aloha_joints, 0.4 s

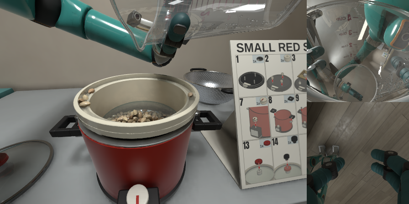R joints 100 89 -74 100 105 -99 120, 437 -380 310, -1 -5 -100, 7 -100 4, 40, tips 0 -29 146, 12 28 147, -12 28 146. L joints 63 68 -72 98 14 95 85, 313 155 331, -57 -69 44, -48 -15 -86, 102, tips 0 61 146, 12 -58 147, -12 -58 147. Torso joints 474. Base. Head 46 29. Camera 171 65 272, 61 63 -48, 72 -70 0
[1.101, 1.195, -1.259, 1.706, 0.253, 1.653, 1.484, 0.81, 0.000, 0.061, 0.146, 0.012, -0.058, 0.147, -0.012, -0.058, 0.147, 1.749, 1.560, -1.289, 1.747, 1.841, -1.720, 2.092, 0.32, 0.000, -0.029, 0.146, 0.012, 0.028, 0.147, -0.012, 0.028, 0.146, 0.474, 0.000, 0.000, 0.000, 0.800, 0.505]

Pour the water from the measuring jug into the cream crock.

[1.193, 1.430, -1.342, 1.837, 0.186, 1.510, 1.828, 0.69, 0.000, 0.027, 0.146, 0.012, -0.031, 0.147, -0.012, -0.029, 0.146, 1.749, 1.560, -1.289, 1.747, 1.841, -1.720, 2.092, 0.32, 0.000, -0.029, 0.146, 0.012, 0.028, 0.147, -0.012, 0.028, 0.147, 0.474, 0.000, 0.000, 0.000, 0.800, 0.505]
